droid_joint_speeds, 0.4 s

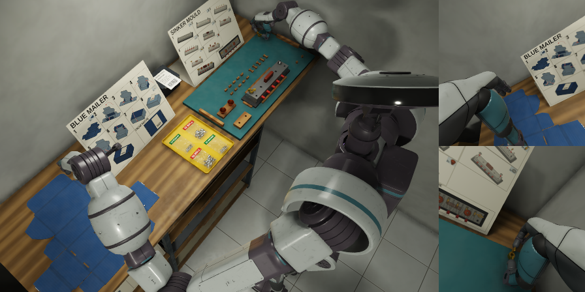R joints 37 53 -7 48 60 -50 -18, 677 -842 27, 4 -1 -100, 96 -27 4, 18, tips 24 31 133, 25 85 135, 9 54 85. L joints 46 43 -17 102 41 -89 21, 728 371 264, 0 0 -100, -100 0 0, 119, tips 21 13 152, 30 -130 154, 6 -130 154. Torso joints 567. Base. Camera 91 633 1342, 26 -47 -84, -86 -52 3

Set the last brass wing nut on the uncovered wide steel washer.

[-0.03, 0.06, 0.02, 0.12, 0.00, -0.08, 0.06, 0.97, 0.000, 0.000, 0.000, 0.003, -0.001, 0.000, 0.000, 0.000, -0.010, 0.00, 0.00, 0.00, 0.00, 0.00, 0.00, 0.00, 0.00, 0.000, 0.000, 0.000, 0.000, 0.000, 0.000, 0.000, 0.000, 0.000, 0.000, 0.000, 0.000, 0.000]
